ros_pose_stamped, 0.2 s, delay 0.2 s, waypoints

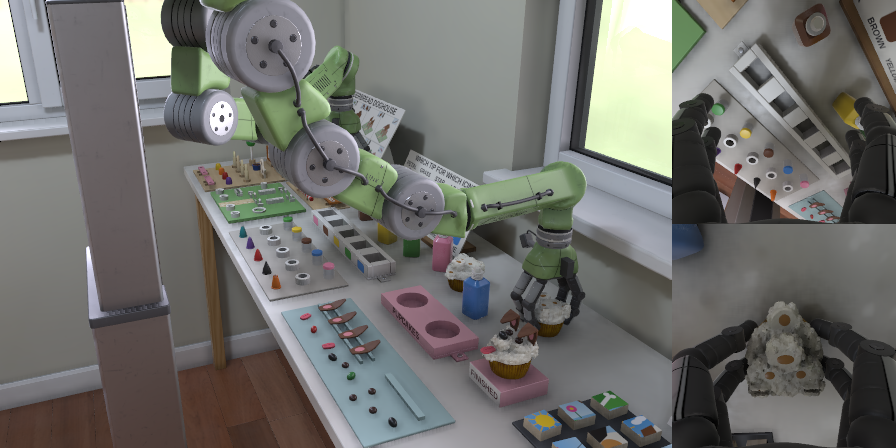R 600 -161 25, 0 0 -100, 100 -2 0, 47, tips 19 -31 146, 18 32 146, -18 33 147, -18 -32 146. L 437 454 162, 0 0 -100, 76 -65 0, 126, tips 18 74 147, 18 -74 147, -18 -74 147, -18 74 147. Base. Camera -118 -1010 639, 32 87 -37, 94 -35 -2
right_pose: {position: {x: 0.6002, y: -0.1611, z: 0.0255}, orientation: {x: 0.714, y: 0.700, z: 0.001, w: 0.002}}
right_gripper: {position: 0.0470}
right_thumb: {thumb_x: 0.0185, thumb_y: -0.0314, thumb_z: 0.1462}
right_index: {index_x: 0.0184, index_y: 0.0316, index_z: 0.1463}
right_middle: {middle_x: -0.0184, middle_y: 0.0326, middle_z: 0.1466}
right_ring: {ring_x: -0.0184, ring_y: -0.0321, ring_z: 0.1463}
left_pose: {position: {x: 0.4374, y: 0.4536, z: 0.1624}, orientation: {x: -0.907, y: -0.420, z: 0.001, w: 0.001}}
left_gripper: {position: 0.1261}
left_thumb: {thumb_x: 0.0184, thumb_y: 0.0740, thumb_z: 0.1466}
left_index: {index_x: 0.0184, index_y: -0.0741, index_z: 0.1465}
left_middle: {middle_x: -0.0184, middle_y: -0.0741, middle_z: 0.1465}
left_ring: {ring_x: -0.0184, ring_y: 0.0741, ring_z: 0.1465}
base: {forward: 0.0000, left: 0.0000, turn_left: 0.000}

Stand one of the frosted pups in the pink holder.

right_pose: {position: {x: 0.6002, y: -0.1611, z: 0.0555}, orientation: {x: 0.714, y: 0.700, z: 0.001, w: -0.001}}
right_gripper: {position: 0.0326}
right_thumb: {thumb_x: 0.0185, thumb_y: -0.0282, thumb_z: 0.1452}
right_index: {index_x: 0.0184, index_y: 0.0273, index_z: 0.1453}
right_middle: {middle_x: -0.0184, middle_y: 0.0271, middle_z: 0.1450}
right_ring: {ring_x: -0.0184, ring_y: -0.0269, ring_z: 0.1452}
left_pose: {position: {x: 0.4375, y: 0.4535, z: 0.1625}, orientation: {x: -0.907, y: -0.420, z: 0.001, w: 0.000}}
base: {forward: -0.0006, left: 0.0000, turn_left: 0.000}
